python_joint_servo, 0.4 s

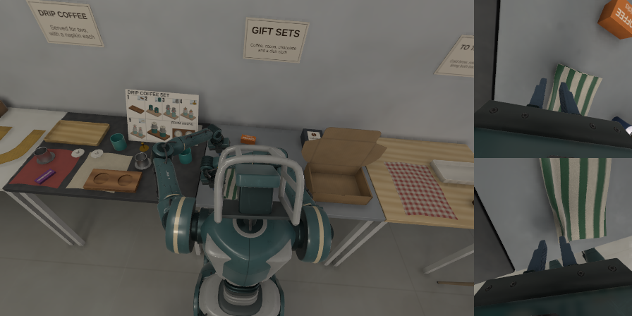R joints 96 -18 -106 74 -84 86 -89, 376 133 55, 9 -20 -98, -1 -98 20, 26. L joints 94 27 -107 71 99 -60 42, 609 127 62, 21 -21 -95, -1 -98 21, 26. Torso joints 337. Base. Camera -302 57 1058, 66 -1 -75, 5 -100 5
right.servo_j([1.679, -0.314, -1.858, 1.297, -1.467, 1.494, -1.555])
right.gripper.move(0.026)
left.servo_j([1.639, 0.472, -1.865, 1.234, 1.735, -1.042, 0.739])
left.gripper.move(0.026)
torso.move(0.337)
base.move(0.000, 0.000, 0.000)

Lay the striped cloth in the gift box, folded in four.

right.servo_j([1.714, -0.234, -1.794, 1.394, -1.468, 1.444, -1.530])
left.servo_j([1.711, 0.426, -1.901, 1.232, 1.709, -1.134, 0.783])
